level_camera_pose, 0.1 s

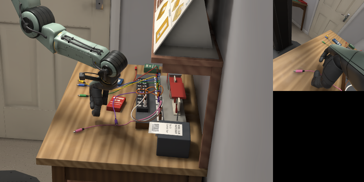R -115 806 1464, -12 99 -11, -21 8 98, 22, tips 23 28 129, 23 85 131, 8 52 90, -13 48 79. Camera 866, 2 44 90, 100 -5 0
R471701616488599489479508598022t500500500i500500500m500500500r500500500

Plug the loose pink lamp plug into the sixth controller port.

R467705611480596483466510594022t500500501
